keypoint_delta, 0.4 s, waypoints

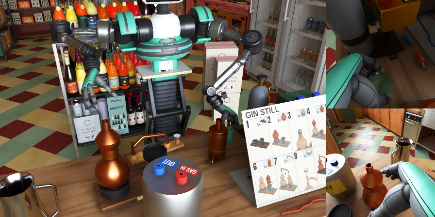R -234 448 939, 56 78 -29, -47 1 -88, 96, tips 15 -12 123, 21 105 124, 3 105 125, -13 106 121, -28 103 103. L 301 726 1141, -1 88 -47, -92 -19 -34, 40, tips 15 -19 124, 22 -74 126, 4 -74 125, -12 -68 122, -28 -70 109. Base. Camera 811, -1 46 89, 100 3 0

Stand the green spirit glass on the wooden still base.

R500500500t500500500i500499500m500500500r500500500l500500500 L380479493468506537447499491t501487497i499509499m500506499r500499500l500500500 B500500500
